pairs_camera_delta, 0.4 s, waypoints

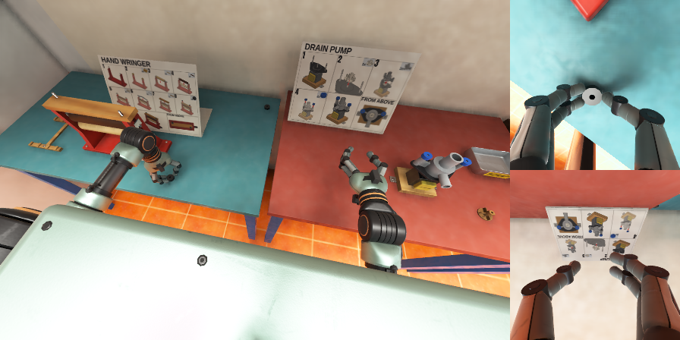R 319 -47 559, 17 -75 64, -98 -12 13, 42, tips 0 -30 146, 12 29 146, -12 29 147. L -348 24 756, 0 49 87, 83 -49 27, 24, tips 0 18 142, 12 -22 144, -12 -23 144. Base. Camera 692, 0 -49 -87

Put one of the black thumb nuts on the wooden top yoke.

R: position x=+0 y=+0 z=+0 grip=+1 thumb thumb_x=+0 thumb_y=+0 thumb_z=+0 index index_x=+0 index_y=+0 index_z=+0 middle middle_x=+0 middle_y=+1 middle_z=+0 | L: position x=+0 y=+0 z=+0 rotation rx=+0.1 ry=+0.0 rz=+0.0 grip=+23 thumb thumb_x=+0 thumb_y=+15 thumb_z=+4 index index_x=+0 index_y=-9 index_z=+2 middle middle_x=+0 middle_y=-9 middle_z=+2 | base forward=+0 left=+0 turn_left=+0.0
